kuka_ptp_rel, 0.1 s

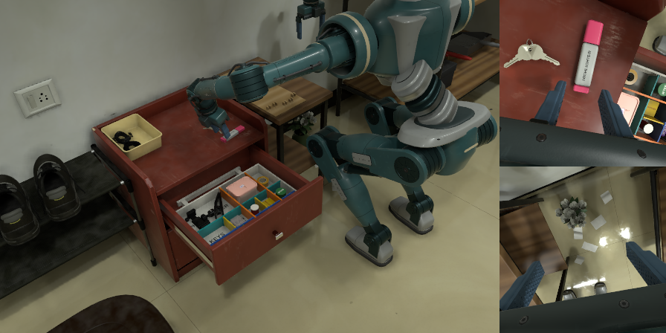R joints 91 15 -98 53 -84 85 -143, 604 -130 598, -1 0 -100, -1 -100 0, 110. L joints 58 93 -84 93 112 -61 -87, 339 490 499, 8 -33 -94, -98 -22 0, 44. Torso joints 52. Base. Camera -805 1071 1386, 66 -40 -64, -56 -83 -7

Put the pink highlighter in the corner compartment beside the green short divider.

L: PTP_REL {A1 -0.60, A2 -0.83, A3 -0.43, A4 -0.24, A5 -0.21, A6 1.16, A7 0.20}
